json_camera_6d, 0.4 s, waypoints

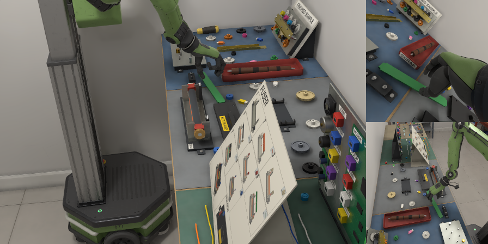R 98 -176 1736, 13 84 53, 96 -25 15, 39, tips 15 20 125, 24 73 125, 6 74 125, -10 40 66. Base. Camera 843, -6 -84 -53
{"arm": {"position": [0.098, -0.176, 1.736], "rotation": [-0.259, -0.491, 0.832, 0.957, -0.247, 0.153], "gripper": 0.039, "thumb": [0.015, 0.020, 0.125], "index": [0.024, 0.073, 0.125], "middle": [0.006, 0.074, 0.125], "ring": [-0.010, 0.040, 0.066]}, "base": [0.000, 0.000, 0.000]}

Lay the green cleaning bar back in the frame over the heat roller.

{"arm": {"position": [0.102, -0.141, 1.762], "rotation": [-0.265, -0.498, 0.826, 0.962, -0.193, 0.193], "gripper": 0.039, "thumb": [0.015, 0.020, 0.125], "index": [0.024, 0.073, 0.125], "middle": [0.006, 0.074, 0.125], "ring": [-0.010, 0.040, 0.067]}, "base": [0.000, 0.000, 0.000]}
